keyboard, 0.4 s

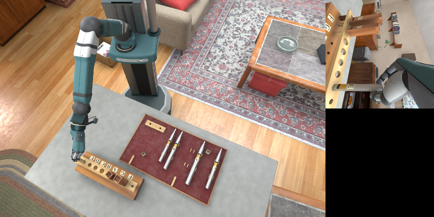R -467 908 215, -54 72 -43, 39 -23 -89, 11, tips 15 29 125, 15 65 125, 7 44 74. Base. Camera 1154, -5 89 45, 100 5 0

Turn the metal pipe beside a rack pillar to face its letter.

> a2 r1 s2 i11 e12 l19 x1
